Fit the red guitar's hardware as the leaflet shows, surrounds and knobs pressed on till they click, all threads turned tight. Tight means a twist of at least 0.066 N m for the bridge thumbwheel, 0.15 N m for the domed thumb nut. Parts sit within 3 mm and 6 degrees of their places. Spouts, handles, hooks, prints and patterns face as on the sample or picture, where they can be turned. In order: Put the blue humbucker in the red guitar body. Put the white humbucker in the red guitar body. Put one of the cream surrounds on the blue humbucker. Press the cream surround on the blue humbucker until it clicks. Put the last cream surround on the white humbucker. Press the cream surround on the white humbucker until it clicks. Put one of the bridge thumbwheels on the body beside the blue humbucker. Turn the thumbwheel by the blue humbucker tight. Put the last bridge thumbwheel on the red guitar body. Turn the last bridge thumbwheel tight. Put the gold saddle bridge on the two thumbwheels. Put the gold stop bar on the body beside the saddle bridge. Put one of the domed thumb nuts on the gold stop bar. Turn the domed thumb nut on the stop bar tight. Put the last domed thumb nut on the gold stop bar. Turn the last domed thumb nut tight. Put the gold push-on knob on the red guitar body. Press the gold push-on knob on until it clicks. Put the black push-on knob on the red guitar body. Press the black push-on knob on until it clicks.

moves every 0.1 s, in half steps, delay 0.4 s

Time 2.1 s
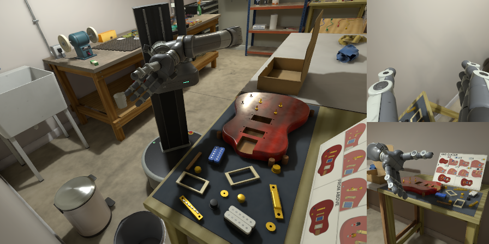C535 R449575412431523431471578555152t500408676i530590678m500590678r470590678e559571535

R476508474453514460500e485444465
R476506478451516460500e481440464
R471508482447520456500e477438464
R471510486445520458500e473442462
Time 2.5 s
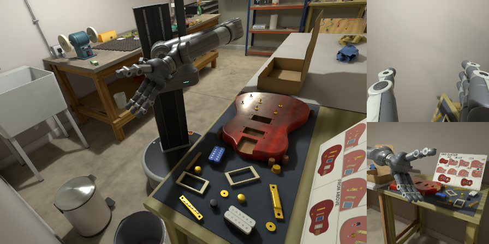C535 R444577404430518431503598521152t500408676i530590678m500590678r470590678e557560528

R468510494443522458500e471442464
R468510500443524456500e467442465
R467512506441528455500e463440465
R467514514439530457500e459440465
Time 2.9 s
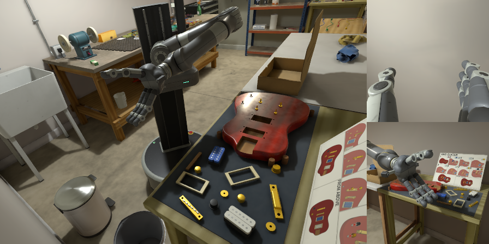C535 R437579400425513435535591478152t500408676i530590678m500590678r470590678e552547519

R468518520439532457500e454440468
R470520528437536457500e450440470
R475520534437538459500e446440474
R479522541437542461500e444440476
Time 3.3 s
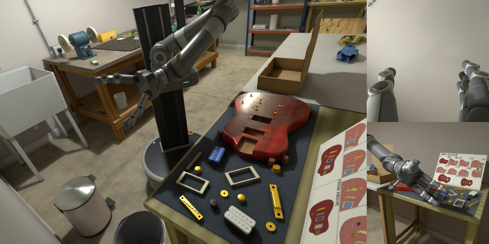C535 R431581402417512445550560437152t500408676i530590678m500590678r470590678e544534512

R484524547437544461500e441442479
R492526554437548463500e437444483
R500526556438552465500e435448485
R510524559440554467500e433450489
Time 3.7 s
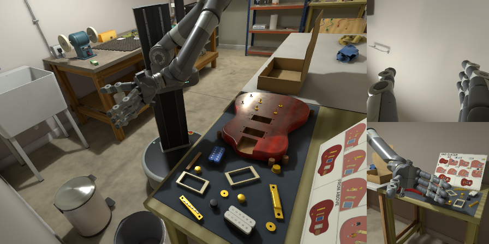C535 R425586410408517464537504407152t500408676i530590678m500590678r470590678e532521506

R519524564442558472500e432452493
R527522566446560474500e432456495
R537518565450562474500e432458501
R547512564454564476500e431460505
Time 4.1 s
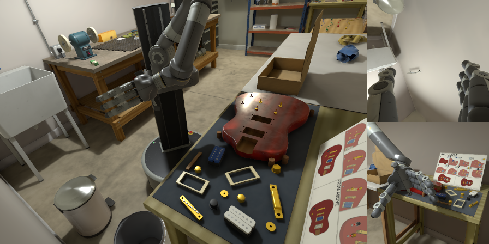C535 R426593425406533493488448415152t500408676i530590678m500590678r470590678e518509503

R557508563457566479500e431464507
R566504557463564479500e433468511
R574500550468562477500e435472513
R583494540472560476500e435474515
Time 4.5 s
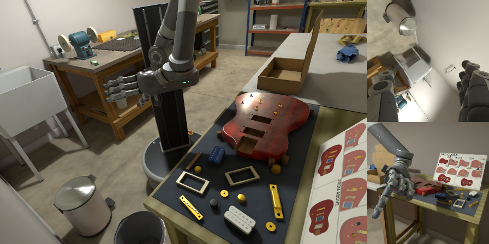C535 R435597441417553519445428458152t500408676i530590678m500590678r470590678e503499504

R588492527478552472500e439480515
R584492504484536469500e447484514
R573496484486516467500e459488509
R563502467486500469500e469492506
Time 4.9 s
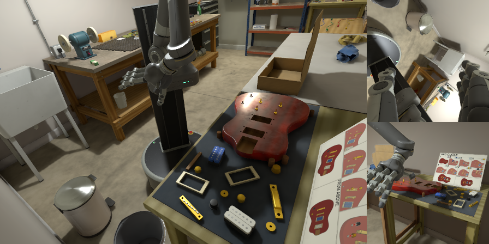C535 R451597451438570535426433502152t500408676i530590678m500590678r470590678e488492507

R554506454486488471500e478496502
R548510446484480471500e482498501
R547510439482474473500e486498501
R545508435482472475500e488500499
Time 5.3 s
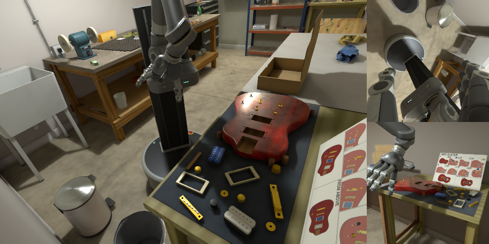C535 R469596448462586534414453521152t500408676i530590678m500590678r470590678e478490510

R543508435480472476500e488500497
R541506435479472480500e490498497
R541500439479472482500e490498497
R541498441479474482500e490498499
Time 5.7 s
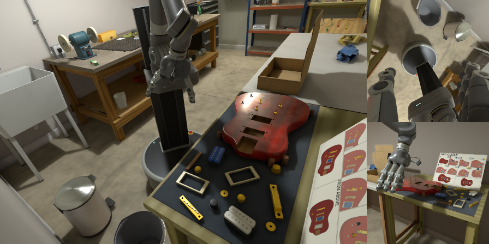C535 R481598434478596516403476508152t500408676i530590678m500590678r470590678e475489510

R538494443477476484500e492500501
R536492447479478486500e492500501
R534490450481480487500e492500499
R532490454481482489500e494498500
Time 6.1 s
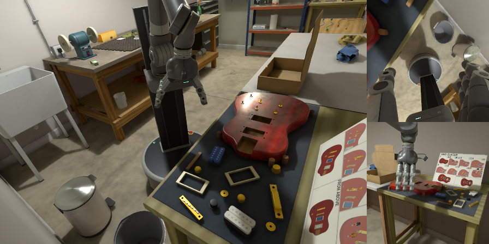C535 R491598421489599499401489492152t500408676i530590678m500590678r470590678e473489508

R529488460483484491500e494498500
R525488464485486491500
R521488467485488493500
R520488473486490493500
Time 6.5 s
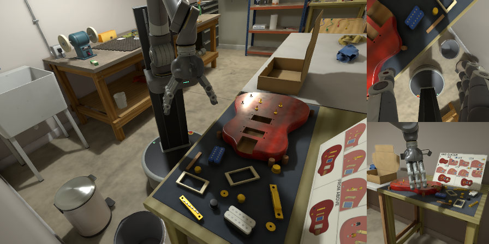C535 R499595410499599484402496480152t500408676i530590678m500590678r470590678e472489508

R518488477488492495500
R513490481492494495500
R509492487494496496500
R507494490494496498500
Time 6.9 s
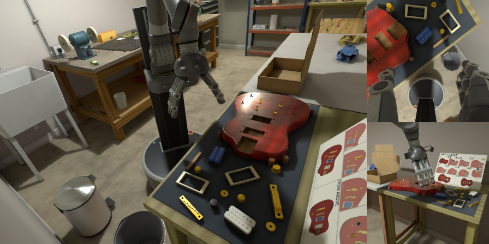C535 R504592403507597475404499472152t500408676i530590678m500590678r470590678e471489508

R504496494
hold
hold
hold
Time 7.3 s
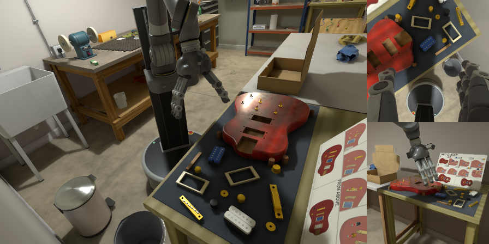C535 R506591401509595471405500469152t500408676i530590678m500590678r470590678e471489508

B502500500
B511500499
B525500498
B538500497
B548500495
